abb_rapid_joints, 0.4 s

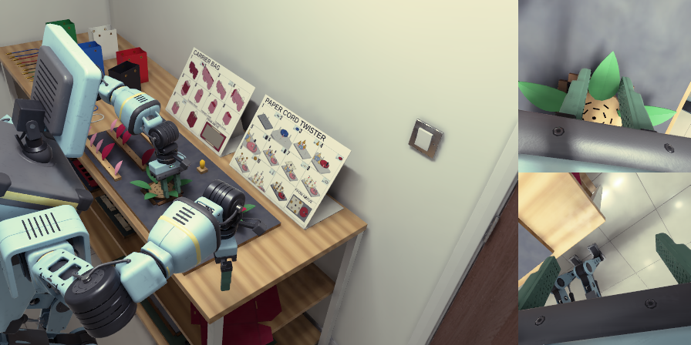R joints 30 116 19 103 118 -97 40, 420 -471 207, 0 0 -100, -35 -94 0, 110. L joints 150 12 -113 92 -63 64 165, 515 -15 64, 2 -16 -99, -100 -7 -1, 33. Torso joints 281. Base. Camera 14 -1089 1062, 50 62 -61, 82 -57 9
T_ROB_R: MoveAbsJ [30.2,115.6,18.9,102.6,118.0,-96.6,39.9], vmax, fine, tool0;
T_ROB_R: g_MoveTo 110.0;
T_ROB_L: MoveAbsJ [149.8,11.7,-112.8,91.8,-63.0,64.1,164.7], vmax, fine, tool0;
T_ROB_L: g_MoveTo 32.8;
Set_torso [280.7];
Set_base [0.0,0.0,0.0];

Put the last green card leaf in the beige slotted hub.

T_ROB_L: MoveAbsJ [149.4,11.6,-113.1,91.9,-63.4,63.6,164.8], vmax, fine, tool0;
T_ROB_L: g_MoveTo 39.9;
